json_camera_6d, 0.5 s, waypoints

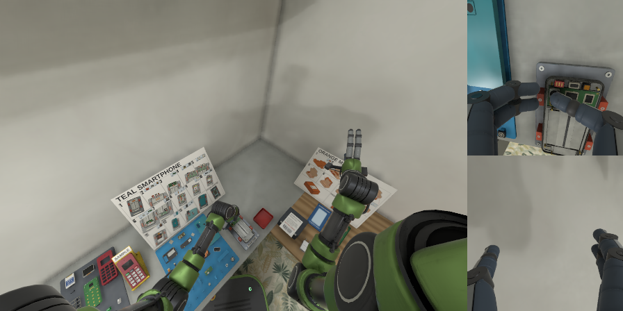R 470 -40 628, 34 -81 48, -33 -58 -74, 126, tips 0 -75 146, 12 74 147, -12 74 147. L -26 389 890, -12 75 66, 75 -36 55, 13, tips 0 15 129, 12 -15 131, -12 -15 131. Base. Camera 1707, 0 -68 -73
{"right": {"position": [0.470, -0.040, 0.628], "rotation": [-0.880, -0.088, 0.467, -0.335, -0.583, -0.740], "gripper": 0.126, "thumb": [0.000, -0.075, 0.146], "index": [0.012, 0.074, 0.147], "middle": [-0.012, 0.074, 0.147]}, "left": {"position": [-0.026, 0.389, 0.890], "rotation": [-0.646, -0.559, 0.520, 0.754, -0.362, 0.548], "gripper": 0.013, "thumb": [0.000, 0.015, 0.129], "index": [0.012, -0.015, 0.131], "middle": [-0.012, -0.015, 0.131]}, "base": [0.000, 0.000, 0.000]}

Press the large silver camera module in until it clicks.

{"right": {"position": [0.470, -0.040, 0.628], "rotation": [-0.879, -0.087, 0.468, -0.336, -0.583, -0.740], "gripper": 0.126, "thumb": [0.000, -0.075, 0.146], "index": [0.012, 0.074, 0.147], "middle": [-0.012, 0.074, 0.147]}, "left": {"position": [-0.027, 0.396, 0.896], "rotation": [-0.647, -0.558, 0.519, 0.753, -0.361, 0.550], "gripper": 0.017, "thumb": [0.000, 0.020, 0.132], "index": [0.012, -0.015, 0.131], "middle": [-0.012, -0.014, 0.131]}, "base": [0.000, 0.000, 0.000]}
